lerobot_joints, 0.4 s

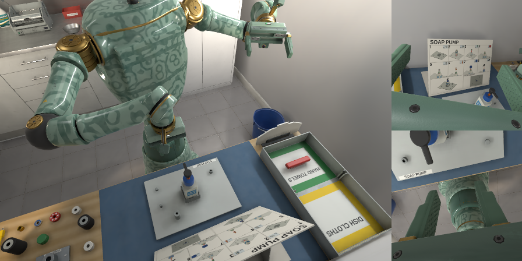R joints 84 41 -78 108 129 -122 -52, 431 -172 1110, -3 1 -100, -34 -94 0, 44. L joints 42 57 -14 127 -117 54 -7, 486 196 1335, 70 -70 -15, -70 -71 4, 110. Torso joints 433. Base. Camera 796 -340 1670, -51 39 -77, 64 77 -3
{"right_j1.pos": 84.4, "right_j2.pos": 40.6, "right_j3.pos": -77.8, "right_j4.pos": 107.6, "right_j5.pos": 129.3, "right_j6.pos": -121.5, "right_j7.pos": -52.3, "right_grip.pos": 40, "left_j1.pos": 41.7, "left_j2.pos": 57.2, "left_j3.pos": -14.1, "left_j4.pos": 127.0, "left_j5.pos": -116.7, "left_j6.pos": 54.1, "left_j7.pos": -6.6, "left_grip.pos": 100, "t1.pos": 432.7, "forward.pos": 0.0, "left.pos": 0.0, "turn_left.pos": 0.0}

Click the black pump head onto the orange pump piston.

{"done": true}
